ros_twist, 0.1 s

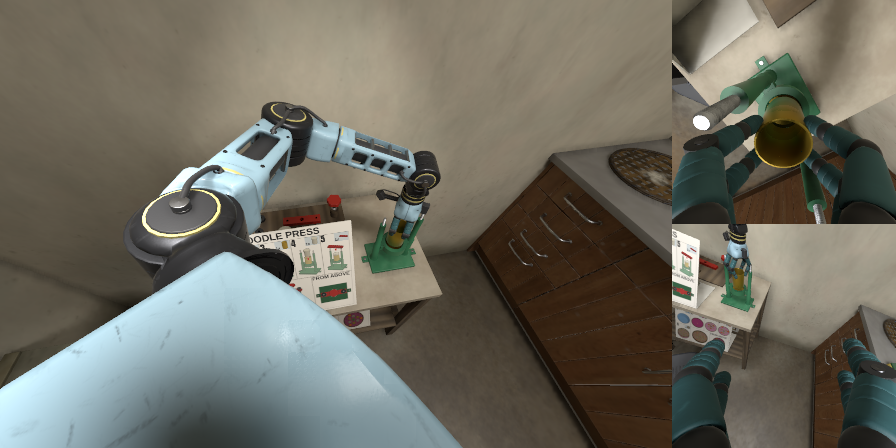R 456 -335 453, 45 68 -58, 89 -33 31, 112, tips 19 -66 131, 19 66 131, -19 66 131, -19 -66 131. L 505 218 188, 0 0 -100, 89 45 0, 37, tips 19 26 130, 19 -27 131, -19 -27 131, -19 26 131. Base. Head 49 54. Camera 102 54 749, 38 44 -81, 75 -66 0

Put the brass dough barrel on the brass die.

right_twist: {linear: {x: 0.000, y: 0.000, z: 0.000}, angular: {x: 0.00, y: 0.00, z: 0.00}}
right_gripper: {position: 0.112}
right_thumb: {thumb_x: 0.000, thumb_y: 0.000, thumb_z: 0.000}
right_index: {index_x: 0.000, index_y: 0.000, index_z: 0.000}
right_middle: {middle_x: 0.000, middle_y: 0.000, middle_z: 0.000}
right_ring: {ring_x: 0.000, ring_y: 0.000, ring_z: 0.000}
left_twist: {linear: {x: 0.000, y: -0.001, z: -0.025}, angular: {x: 0.00, y: 0.00, z: 0.00}}
left_gripper: {position: 0.022}
left_thumb: {thumb_x: 0.000, thumb_y: 0.000, thumb_z: 0.000}
left_index: {index_x: 0.000, index_y: 0.000, index_z: 0.000}
left_middle: {middle_x: 0.000, middle_y: 0.000, middle_z: 0.000}
left_ring: {ring_x: 0.000, ring_y: 0.000, ring_z: 0.000}
cmd_vel: {linear: {x: 0.000, y: 0.000}, angular: {z: 0.00}}
head: {pan: 0.00, tilt: 0.00}
